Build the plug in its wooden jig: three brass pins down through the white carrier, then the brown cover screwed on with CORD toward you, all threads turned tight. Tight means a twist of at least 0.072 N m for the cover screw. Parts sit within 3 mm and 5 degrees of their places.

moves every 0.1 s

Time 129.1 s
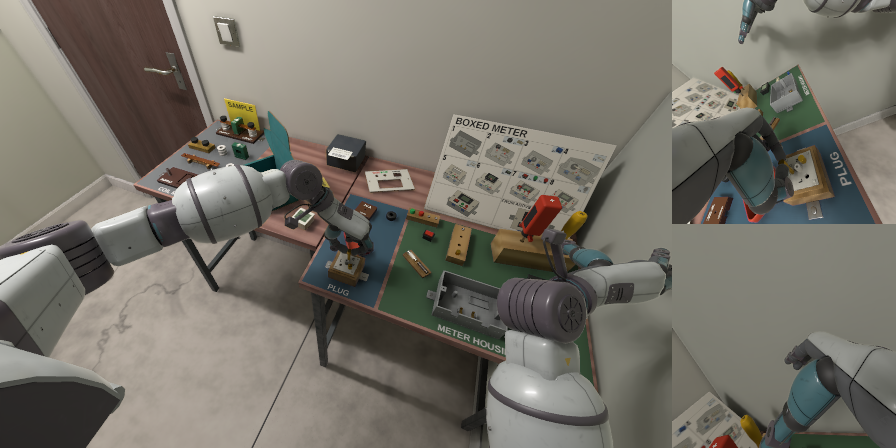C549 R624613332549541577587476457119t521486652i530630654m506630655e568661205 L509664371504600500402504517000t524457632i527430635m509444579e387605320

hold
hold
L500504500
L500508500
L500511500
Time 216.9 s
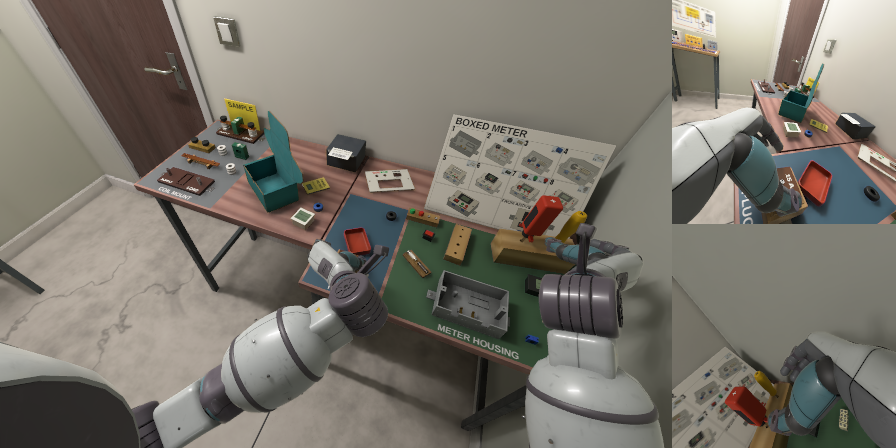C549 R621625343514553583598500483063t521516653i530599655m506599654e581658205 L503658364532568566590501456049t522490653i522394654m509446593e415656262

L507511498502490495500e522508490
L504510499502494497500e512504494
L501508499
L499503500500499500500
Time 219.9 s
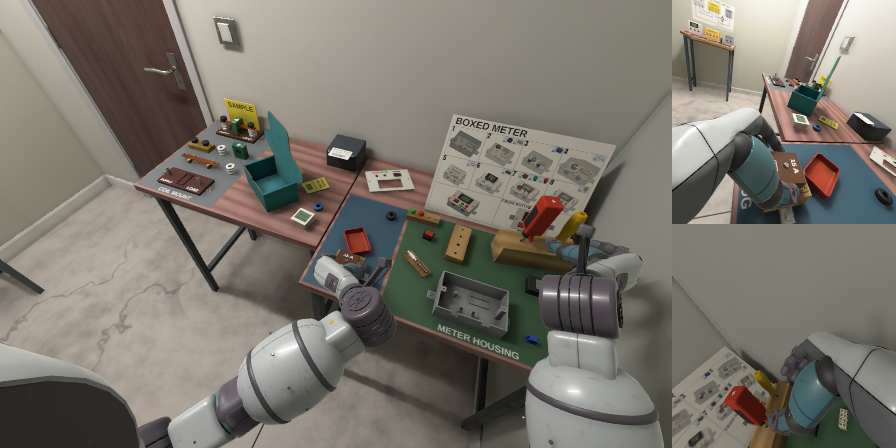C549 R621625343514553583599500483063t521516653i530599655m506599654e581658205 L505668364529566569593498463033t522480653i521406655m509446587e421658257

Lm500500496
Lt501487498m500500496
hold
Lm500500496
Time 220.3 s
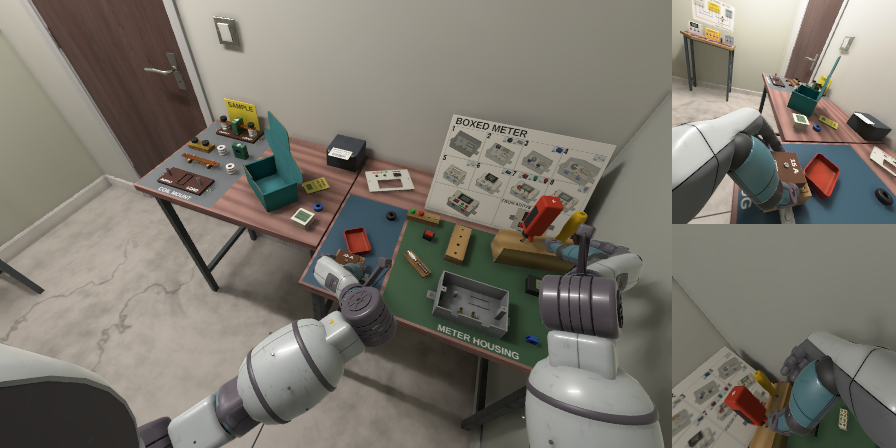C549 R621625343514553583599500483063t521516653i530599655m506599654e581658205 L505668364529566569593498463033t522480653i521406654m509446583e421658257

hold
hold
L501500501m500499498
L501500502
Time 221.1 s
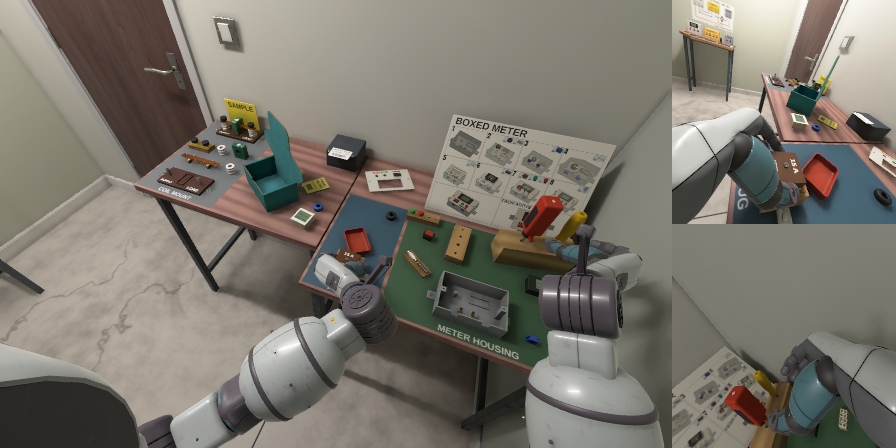C549 R621625343514553583599500483063t521516653i530599655m506599654e581658205 L505668365529566569593498463033t522479653i521406654m509445579e422658257

L501501500503500499500
L500502499504500498500
L500502498504501498500
L500502498
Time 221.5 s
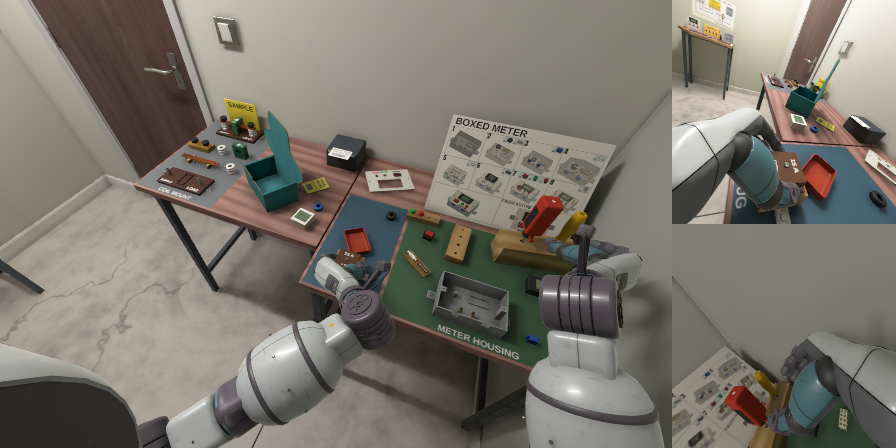C549 R621625343514553583599500483063t521516653i530599655m506599654e581658205 L505668365531562572593498463033t522479653i521406654m509445579e420658257

L500501499502500499500
hold
L500500499500500500500
hold
hold
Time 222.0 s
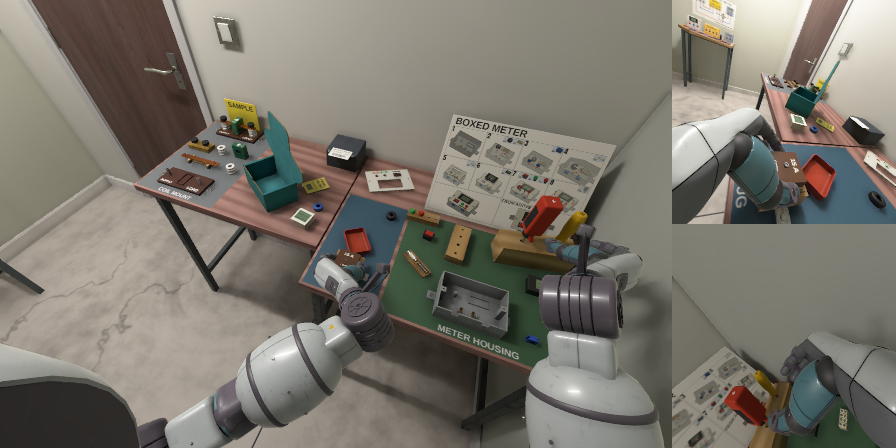C549 R621625343514553583599500483063t521516653i530599655m506599654e581658205 L505668365530561573593498463034t523480653i521406654m509445579e419658256

Lt500491499i501509499
Lt500497500i500503500
Lt500501500i500499500
hold
Lt500501500i500499500
Lt500501500
Lt500503500i500497500
Lt500506500i500493500m500501504
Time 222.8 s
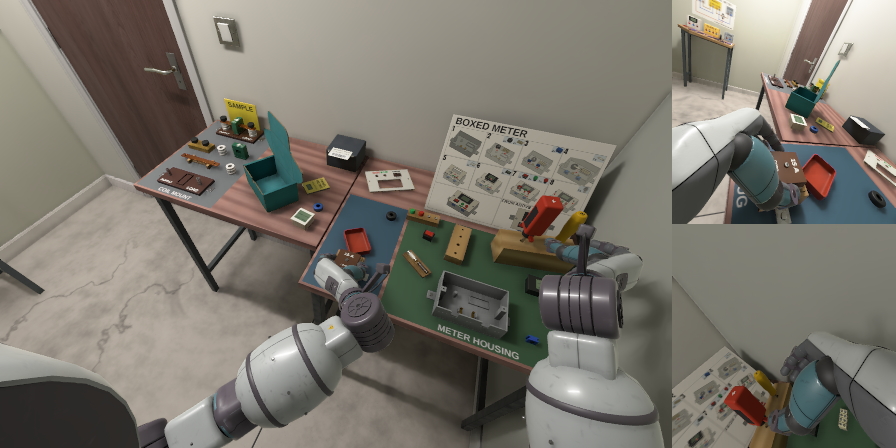C549 R621625343514553583599500483063t521516653i530599655m506599654e581658205 L505668365531561573593498463037t523482653i521403655m509445579e419658256

Lt499509500i500490500m500501508
Lt499507500m500502509
Lm500500508
Li500499500m500500506
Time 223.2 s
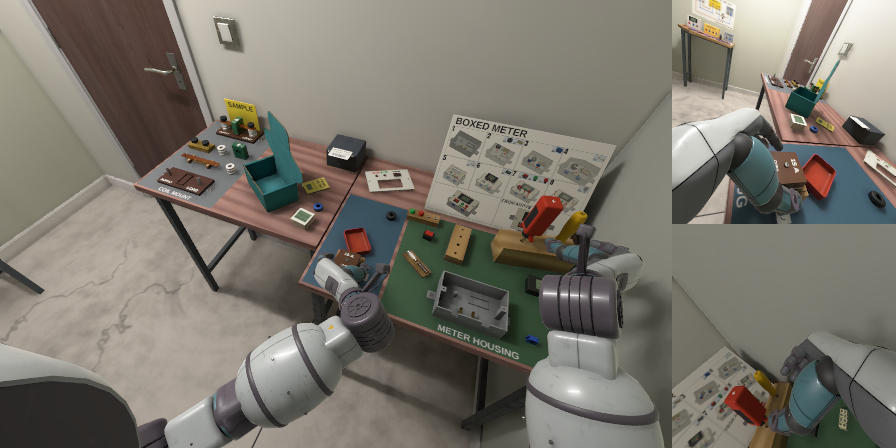C549 R621625343514553583599500483063t521516653i530599655m506599654e581658205 L505668365531561573593498463049t522490653i521394655m509447588e419658256

Lm500499504
hold
hold
L500491500
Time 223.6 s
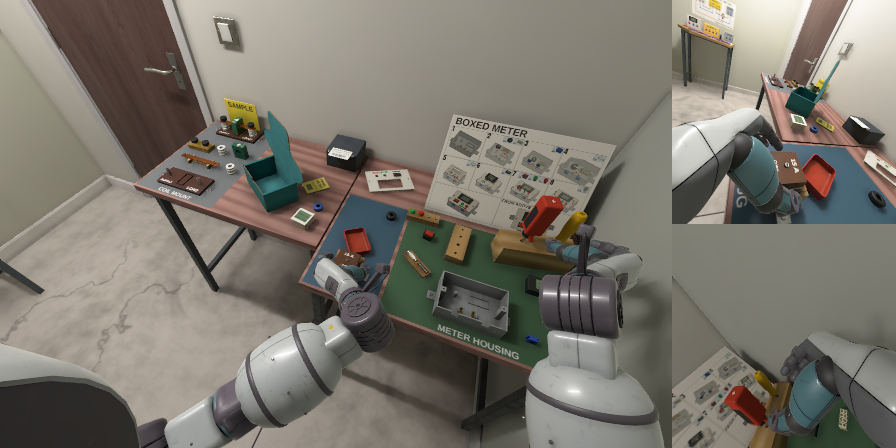C549 R621625343514553583599500483063t521516653i530599655m506599654e581658205 L505668365531561573593498463050t521490653i521394655m509446592e419658256

L499480501
L492470501e495498507
L482467500e487495507
L466469500e473492502
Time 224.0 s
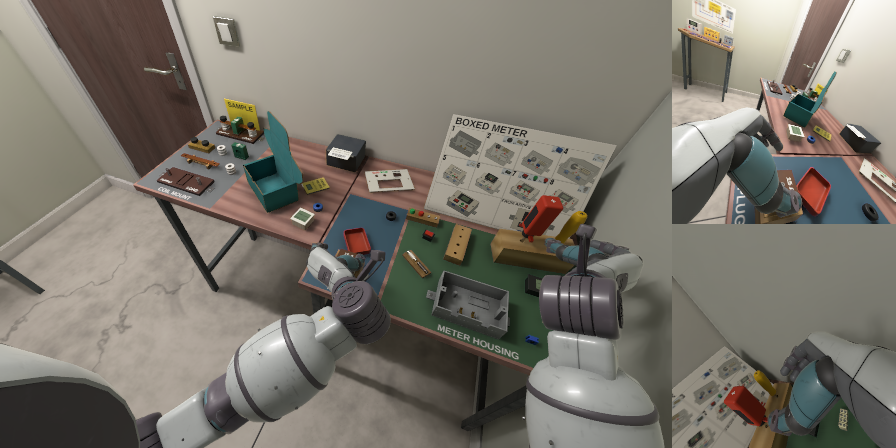C549 R621625343514553583599501483063t521516653i530599655m506599654e581658205 L500656365531561573593498463050t521490653i521394655m509446592e417657258

L454474500e461489496
L447480499e453486493
L446480499e452483492
L448479500e453481492
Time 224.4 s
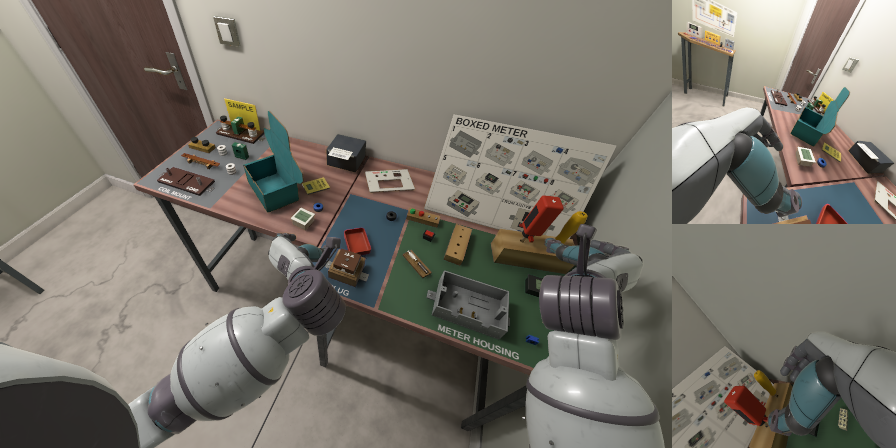C549 R622625343514553583599500483063t521516653i530599655m506599654e581658205 L479647364531561573593497462050t521490653i521394655m509446592e400652256

L451481499e456479492
L462485499e465483493
L473490500e476487495
L486495500
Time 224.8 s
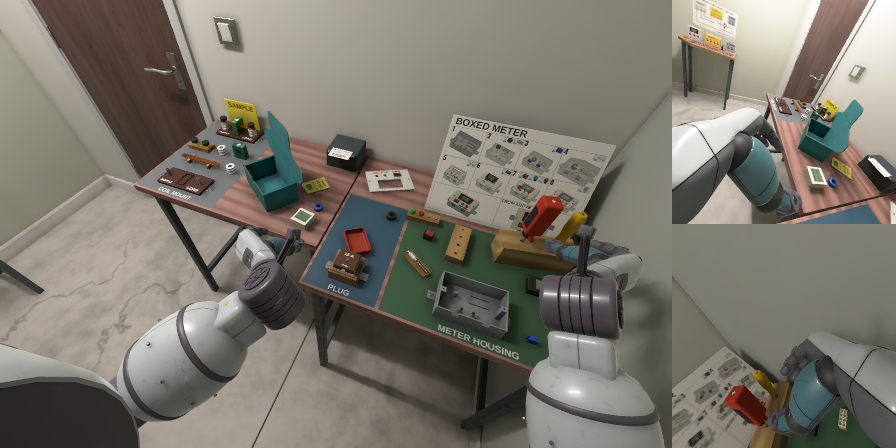C549 R622625343514553583599500483063t521516653i530599655m506599654e581658205 L464641364531561573593498462050t521490653i521394655m509446592e384644253

hold
hold
hold
hold
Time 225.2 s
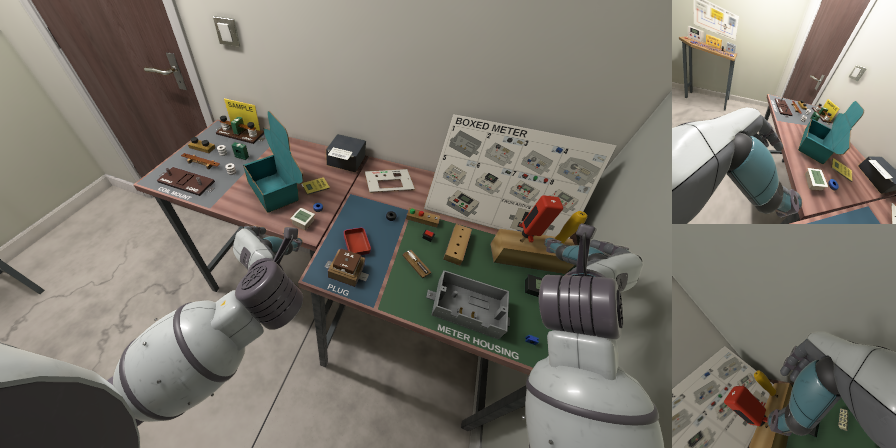C549 R621625343514553583599500483063t521516653i530599655m506599654e581658205 L464641364531561573593498463050t521490653i521394655m509446592e383644253

hold
hold
hold
hold
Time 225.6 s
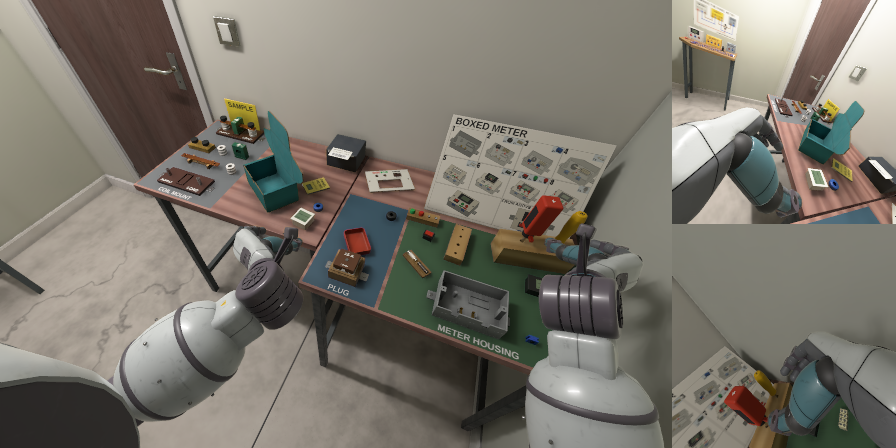C549 R621625343514553583599500483063t521516653i530599655m506599654e581658205 L464641364531561573593498463050t521490653i521394655m509446592e383644253

hold
hold
hold
hold
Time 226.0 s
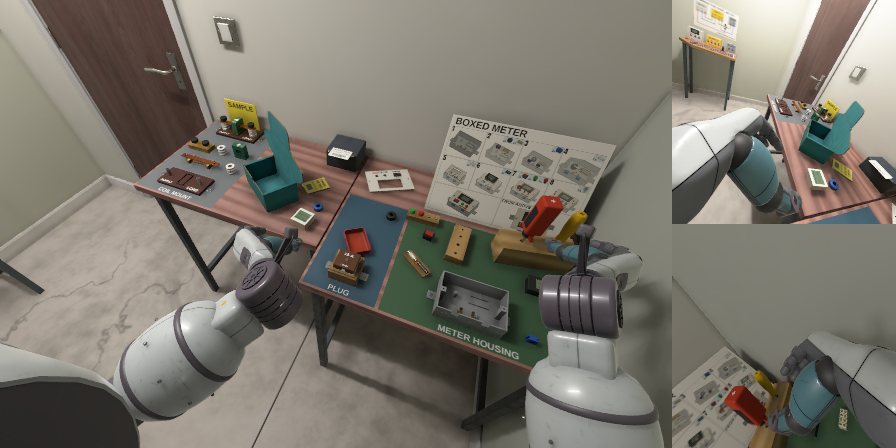C549 R621625343514553583599500483063t521516653i530599655m506599654e581658205 L464641364531561573593498463050t521490653i521394655m509446592e383644253

done
